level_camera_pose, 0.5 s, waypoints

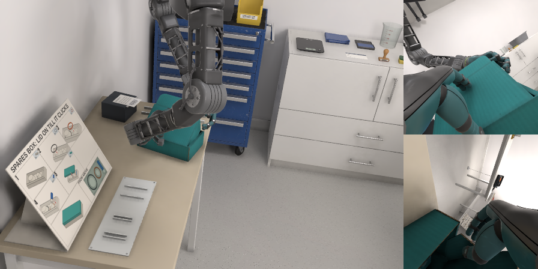R 72 917 1580, -31 35 -88, 95 17 -27, 20, tips 14 30 124, 21 66 125, 6 64 125, -10 42 60. L -51 923 1533, 26 79 56, -32 62 -72, 96, tips 15 10 124, 24 -104 125, 7 -105 125, -10 -40 66. Base. Camera 1017, 4 52 85, 100 -9 0
R518729645469535412595517473020t500500500i500500500m500500500r500500500 L487731633526579556468562428096t500500500i500500500m500500500r500500500 B500500500

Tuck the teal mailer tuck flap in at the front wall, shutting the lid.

R524722664468537413595514471018t501502501i502496501m500499501r500498506 L487731633526579556468562428095m500502500
